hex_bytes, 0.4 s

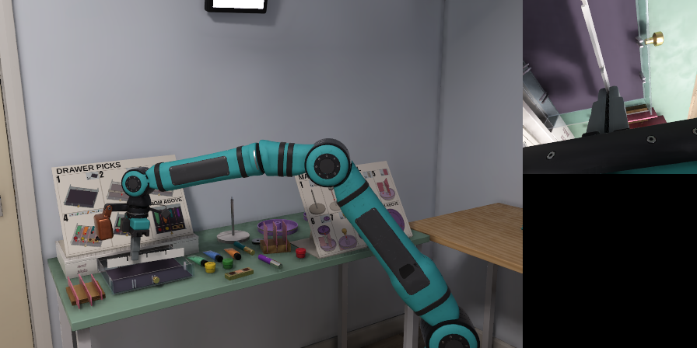R -392 532 1422, -13 99 -7, 49 0 -87, 2. Base. Camera 618, 0 20 98, 100 2 0

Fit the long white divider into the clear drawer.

8298228C080280381CFFF800800800
